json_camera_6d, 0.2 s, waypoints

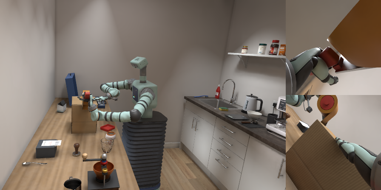R -403 98 1853, -46 89 -6, -71 -40 -58, 25, tips 46 87 62, 22 120 81, 4 129 86. L -445 -11 1466, -84 -44 -32, -48 87 5, 3, tips -4 -12 102, 16 -27 67, 4 -27 67. Base. Camera 733, 9 -97 -21
{"right": {"position": [-0.403, 0.098, 1.853], "rotation": [0.540, 0.227, -0.810, -0.706, -0.402, -0.583], "gripper": 0.025, "thumb": [0.046, 0.087, 0.062], "index": [0.022, 0.120, 0.081], "middle": [0.004, 0.129, 0.086]}, "left": {"position": [-0.445, -0.011, 1.466], "rotation": [-0.260, -0.196, 0.945, -0.482, 0.875, 0.049], "gripper": 0.003, "thumb": [-0.004, -0.012, 0.102], "index": [0.016, -0.027, 0.067], "middle": [0.004, -0.027, 0.067]}, "base": [0.000, 0.000, 0.000]}

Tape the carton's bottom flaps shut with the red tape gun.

{"right": {"position": [-0.403, 0.103, 1.854], "rotation": [0.544, 0.228, -0.808, -0.717, -0.373, -0.588], "gripper": 0.010, "thumb": [0.046, 0.087, 0.062], "index": [0.023, 0.113, 0.088], "middle": [0.004, 0.121, 0.094]}, "left": {"position": [-0.451, -0.013, 1.480], "rotation": [-0.261, -0.213, 0.941, -0.480, 0.875, 0.064], "gripper": 0.002, "thumb": [-0.002, -0.013, 0.102], "index": [0.016, -0.028, 0.063], "middle": [0.004, -0.027, 0.059]}, "base": [0.000, 0.000, 0.000]}
